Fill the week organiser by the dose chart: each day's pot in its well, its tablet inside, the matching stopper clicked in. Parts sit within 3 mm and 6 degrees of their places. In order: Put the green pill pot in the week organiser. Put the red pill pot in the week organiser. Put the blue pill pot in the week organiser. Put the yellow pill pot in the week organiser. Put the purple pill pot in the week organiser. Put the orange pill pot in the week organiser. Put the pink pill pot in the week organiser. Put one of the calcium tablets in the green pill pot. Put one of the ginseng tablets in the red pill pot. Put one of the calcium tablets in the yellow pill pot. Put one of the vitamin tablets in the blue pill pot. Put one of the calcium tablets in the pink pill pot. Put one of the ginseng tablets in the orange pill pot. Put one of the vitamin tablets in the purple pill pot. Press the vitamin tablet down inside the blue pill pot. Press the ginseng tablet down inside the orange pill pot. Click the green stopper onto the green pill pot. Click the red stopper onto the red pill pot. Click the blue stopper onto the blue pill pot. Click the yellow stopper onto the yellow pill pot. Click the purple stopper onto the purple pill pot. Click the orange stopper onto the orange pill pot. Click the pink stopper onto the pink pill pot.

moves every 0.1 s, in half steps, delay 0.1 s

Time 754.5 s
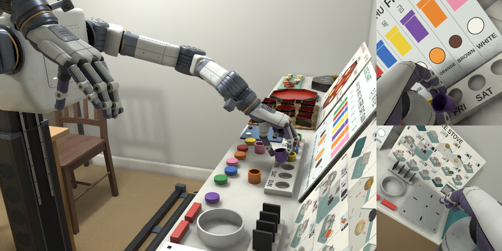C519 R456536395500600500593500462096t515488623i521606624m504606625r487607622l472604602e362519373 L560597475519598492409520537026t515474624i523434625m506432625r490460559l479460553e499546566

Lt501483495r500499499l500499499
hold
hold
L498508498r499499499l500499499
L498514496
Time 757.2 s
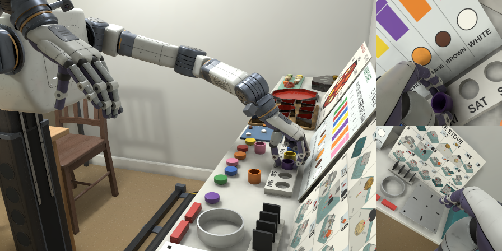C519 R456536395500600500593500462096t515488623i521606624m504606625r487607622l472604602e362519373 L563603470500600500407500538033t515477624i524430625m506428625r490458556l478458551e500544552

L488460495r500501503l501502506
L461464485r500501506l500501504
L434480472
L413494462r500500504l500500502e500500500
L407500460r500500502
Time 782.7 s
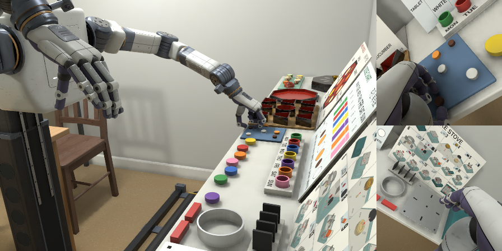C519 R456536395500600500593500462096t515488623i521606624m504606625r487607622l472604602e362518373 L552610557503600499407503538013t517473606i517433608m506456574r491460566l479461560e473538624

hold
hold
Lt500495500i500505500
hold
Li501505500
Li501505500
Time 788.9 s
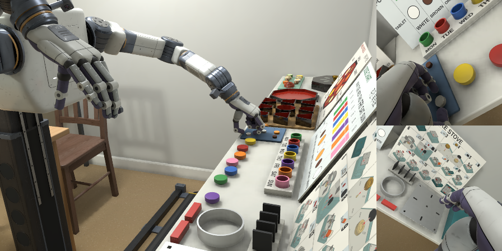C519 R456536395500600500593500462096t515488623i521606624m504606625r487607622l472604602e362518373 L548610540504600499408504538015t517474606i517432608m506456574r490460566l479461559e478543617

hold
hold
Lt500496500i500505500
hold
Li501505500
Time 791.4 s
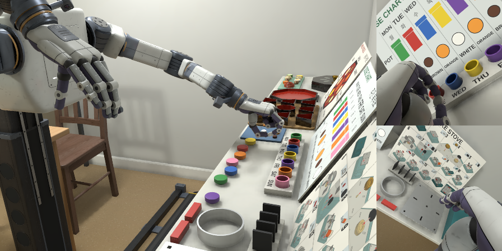C519 R456536395500600500593500462096t515488623i521606624m504606625r487607622l472604602e362518373 L562598502539591484416542534005t518469606i518440608m507456568r490459560l479460555e488557594

L532502410492500479500t500497498m500499498r499499498l500500498e511536419
L527504420492500479500t500497499l500499498e506530426
L519510443493500483500m500500498r500499498
L509518469495500490500i501505497
L505512488
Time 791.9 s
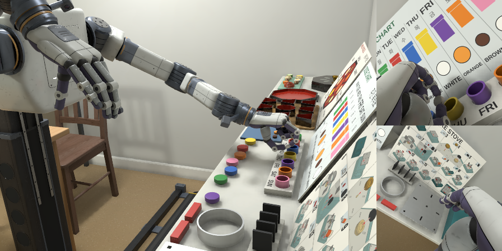C519 R456536395500600500593500462096t515488623i521606624m504606625r487607622l472604602e362519373 L569600484551583479423556532005t518468607i518440609m507456566r490458558l478459553e490563578

L502504496t500499499i500504498
Lm500500501r500501501l500501501
Lm500500502r500501502
Ll501501502
L500500500m500500502
L502500498i501503499
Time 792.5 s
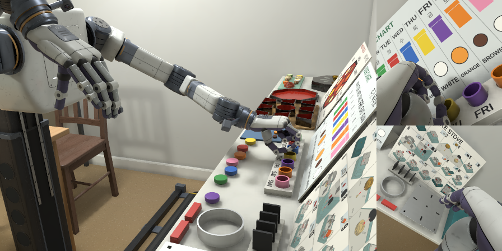C519 R456536395500600500593500462096t515488623i521606624m504606625r487607622l472604602e362519373 L569601483553582478424557531005t518468607i518440608m507456567r490458560l479460554e489565576

Lt500499500i500501500m500500499l500500499
L502500498500500498500t500501500i500499500m500500499r500500499l499500499
Lt500504500i499497500
L500500500t500506501i500495499
hold
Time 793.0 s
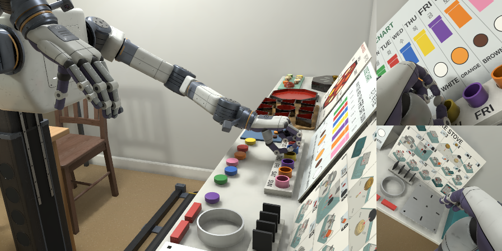C519 R456536395500600500593500462096t515488623i521606624m504606625r487607622l472604602e362519373 L570600483553582478425558531010t518471607i518437609m507456567r490459559l478460553e489565576

Lt500503500
hold
L500502504500500502500t499505499i499496500m500500502r500500502l501500501
L502500522503506506500m500501505r500501504l501500502
L504500547507512511500t499505500m500500505r500501505
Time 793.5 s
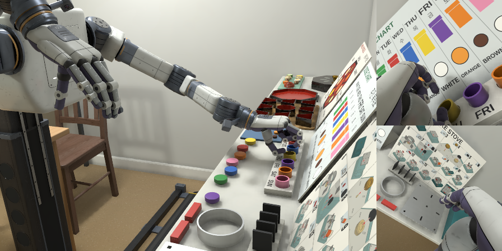C519 R456536395500600500593500462096t515488623i521606624m504606625r487607622l472604602e362519373 L570601484552582478424557532016t517475606i517432608m507456568r490459560l478460554e489565576

L508498573513516515500t500500501m500500505r500501505l500500502
L509496587515520517500t500498501r500500502e514428575
L508496593516524519500t500497500r500500502l500500502
L508498593516524521500i500501500m500500501
L507498587514522521500l500500502
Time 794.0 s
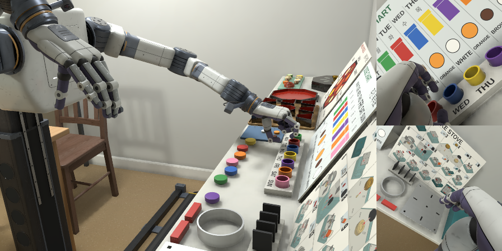C519 R456536395500600500593500462096t515488623i521606624m504606625r487607622l472604602e362518373 L571601504536591482424540551018t517476607i517430608m507456573r490460565l478460557e491551593

L507498581512520519500
L508498575512518519500
L508498573513516517500e500442520
L508498571513516517500e494474518
L506502575514518519500l501501501
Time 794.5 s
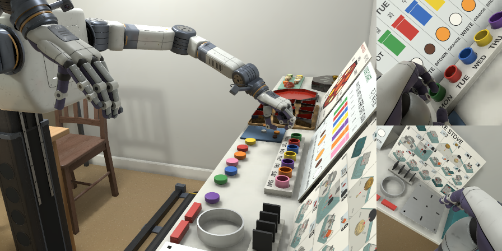C519 R456536395500600500593500462096t515488623i521606624m504606625r487607622l472604602e362518373 L572601526518598488429521567016t517475606i517431608m507456574r490460566l478460558e492531602

L506502575514522519500
L503514558511520517500
L501526534507516513500
L499522512505508506500
L500510504
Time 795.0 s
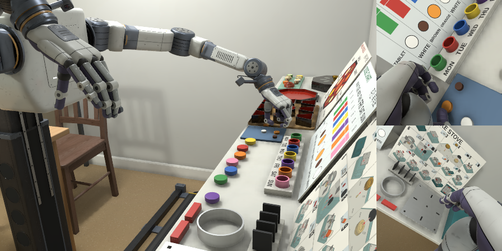C519 R456536395500600500593500462096t515488623i521606624m504606625r487607622l472604602e362518373 L572604540503600496438505579016t517475606i517431608m507456574r490460566l479461559e491533604

hold
hold
L502520500
L502536500
L502536502
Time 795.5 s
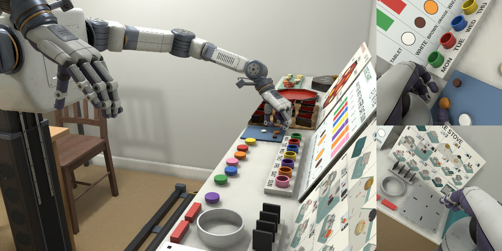C519 R456536395500600500593500462096t515488623i521606624m504606625r487607622l472604602e362518373 L572607541502600497439504579016t517475606i517431608m507456574r490460566l479461559e492534603

L502518502
L500508500500500500500
hold
L500502500
Lt501496501i501505500
hold
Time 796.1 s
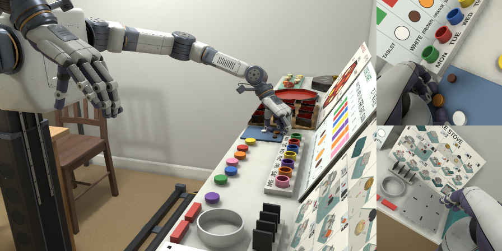C519 R456536395500600500593500462096t515488623i521606624m504606625r487607622l472604602e362518373 L573611541502600497439504579016t517475606i517431608m507456574r490460566l479461559e492537601

Li501505500
Lt500497500i500505500
Li500505500
Lt500498500i500505500
Lt500501500i500501499
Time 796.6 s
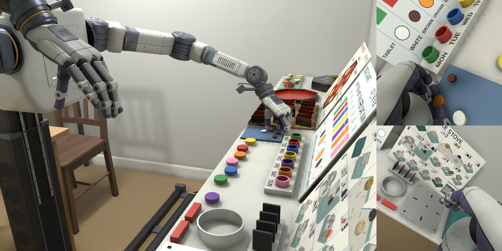C519 R456536395500600500593500462096t515488623i521606624m504606625r487607622l472604602e362518373 L573611541502600497439504579008t517471606i518438608m507456574r490460566l479461559e492537601

Lt501498499i501503498m500500497r500500497l500500498
L500502500
L500494500t501496499i501504499m500500497r500500497l501500497
L500482500t500497499i500505498m500500497r500500497
L500460498496494496500m500500497r500500497l501499498
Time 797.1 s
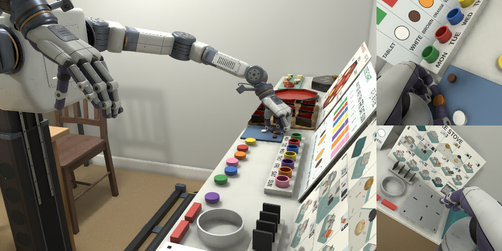C519 R456536395500600500593500462096t515488623i521606624m504606625r487607622l472604602e362518373 L572610541502600497439503579007t518470606i518439608m507456571r490460563l479461557e492537601

L499446494493486491500m500500497r500500497l500500498e487464531
L498448472491480487500e496462520
L501462446489478487500i501505498m500500497r500499498l500500498e506468499
L500482426489478487500e516480479
L501494418489478487500e517496471
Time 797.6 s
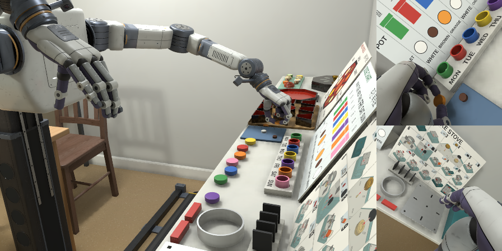C519 R456536396500600500593500462096t515488623i521606624m504606625r487607622l472604602e362518373 L573599535511599492430513570007t518469607i518439608m507456567r490460560l479461554e491529605

L499502414489478487500m500499499r499499498l500499499
L500500412487476485500
L502500410487474483500
L504500406487472483500
L504502404487472483500
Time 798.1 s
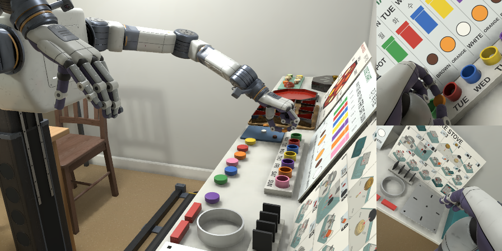C519 R456536395500600500593500462096t515488623i521606624m504606625r487607622l472604602e362518373 L573598512526596486420529552007t518469607i518439608m507455565r490458558l478459553e495536596

L502512426489478485500
L500522456491484489500e500542458
L499518484
L500508496498496496500
hold
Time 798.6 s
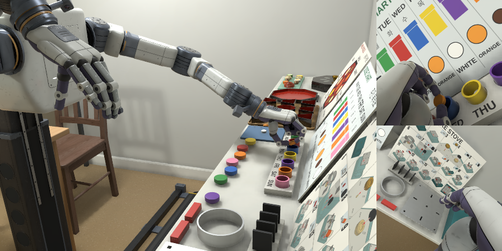C519 R456536395500600500593500462096t515488623i521606624m504606625r487607622l472604602e362519373 L574601495538591484416542535007t518469607i518439608m507455565r490458557l478459552e495549583

hold
L502500498
L504500498i501504498r500499500
Lt500499500i500501500r500499500
Lt500501500i500499500r500501500
